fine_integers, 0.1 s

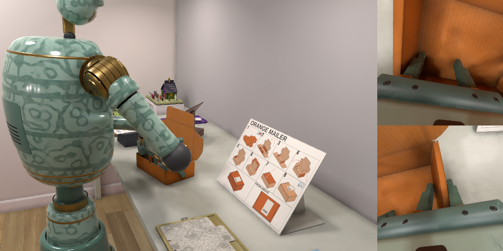R 426 -132 833, 62 -3 -78, -5 -100 0, 28. L 395 32 816, 17 -1 -98, -5 -100 0, 60. Base. Camera -445 -1137 1456, 64 71 -30, 75 -67 3
42562,-13220,83272,29531,-722,10347,2839,39465,3231,81620,31248,-730,2728,6017,0,0,0

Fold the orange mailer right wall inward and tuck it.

42528,-13288,83235,29522,-721,10316,2820,39422,3279,80788,31262,-722,2706,6022,-3,-2,-1
